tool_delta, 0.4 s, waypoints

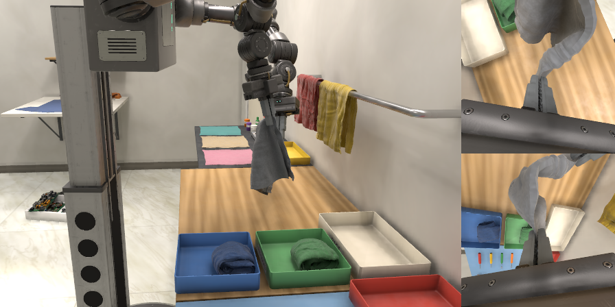R 117 213 1081, 25 96 -10, 82 -15 55, 3. L 161 286 1208, -6 88 -47, -88 17 44, 3. Base. Camera 537, 0 28 96, 100 -1 0

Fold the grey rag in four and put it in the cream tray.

R495490510503502535497 L498483491502485505497 B500500500
